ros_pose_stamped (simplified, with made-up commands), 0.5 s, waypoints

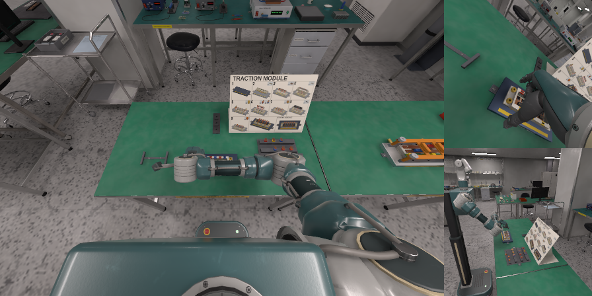R 396 128 69, 1 0 -100, 100 2 1, 68, tips 15 -9 124, 15 104 124, 6 44 75, -10 41 66, -22 39 59. Base. Head 0 60. Camera 119 -1 689, 50 0 -87, 0 -100 0
pose: {position: {x: 0.3958, y: 0.1284, z: 0.0694}, orientation: {x: 0.701, y: 0.713, z: 0.004, w: 0.001}}
gripper: {position: 0.0685}
thumb: {thumb_x: 0.0148, thumb_y: -0.0095, thumb_z: 0.1238}
index: {index_x: 0.0150, index_y: 0.1043, index_z: 0.1241}
middle: {middle_x: 0.0063, middle_y: 0.0438, middle_z: 0.0746}
ring: {ring_x: -0.0096, ring_y: 0.0406, ring_z: 0.0655}
little: {little_x: -0.0216, little_y: 0.0393, little_z: 0.0591}
base: {forward: 0.0000, left: 0.0000, turn_left: 0.000}
head: {pan: 0.002, tilt: 1.050}

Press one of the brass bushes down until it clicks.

pose: {position: {x: 0.3980, y: 0.1286, z: 0.0690}, orientation: {x: 0.701, y: 0.713, z: 0.004, w: 0.002}}
gripper: {position: 0.0517}
thumb: {thumb_x: 0.0148, thumb_y: 0.0024, thumb_z: 0.1247}
index: {index_x: 0.0152, index_y: 0.0917, index_z: 0.1253}
middle: {middle_x: 0.0060, middle_y: 0.0431, middle_z: 0.0740}
ring: {ring_x: -0.0096, ring_y: 0.0407, ring_z: 0.0656}
little: {little_x: -0.0214, little_y: 0.0392, little_z: 0.0591}
base: {forward: 0.0000, left: 0.0002, turn_left: 0.000}
